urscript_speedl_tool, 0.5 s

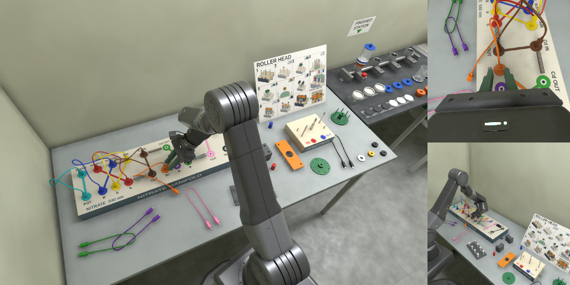R -132 920 578, -59 76 -27, -41 0 91, 24. Base. Camera 1009, 4 80 60, 100 -5 0

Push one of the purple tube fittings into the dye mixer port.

speedl(in_tool([0.042, -0.098, -0.120, -0.02, -0.59, -0.16]), a=5)
rq_move(199)
set_base([0.000, 0.000, 0.000])
